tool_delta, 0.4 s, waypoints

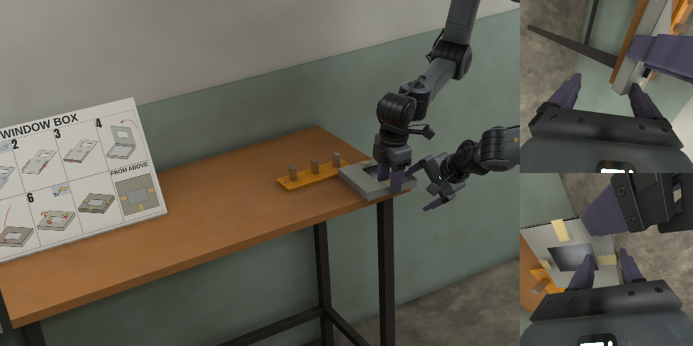R 238 883 1638, -7 98 16, 38 18 -91, 46. L 313 912 1642, -48 66 58, -42 -75 51, 87. Base. Camera 1709, -4 45 89, 100 9 0

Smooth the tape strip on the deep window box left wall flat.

R500500500500500499500 L499496502502500500499 B500500500
